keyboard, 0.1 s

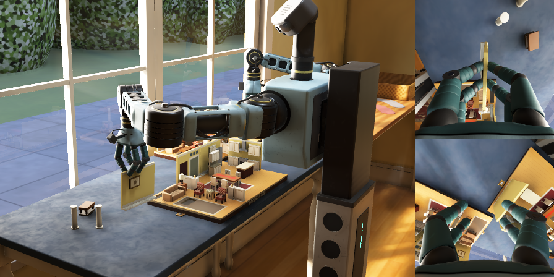R 176 470 2074, 0 100 0, -4 0 -100, 57, tips 19 -36 131, 19 37 131, -19 36 131, -19 -36 131. L -217 522 1530, 0 100 0, -81 0 58, 1, tips 19 9 130, 19 -8 131, -19 -8 131, -19 9 131. Base. Camera 671, 0 27 96, 100 -1 0

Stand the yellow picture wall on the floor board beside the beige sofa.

L> d8 r13 w21 q1 x1
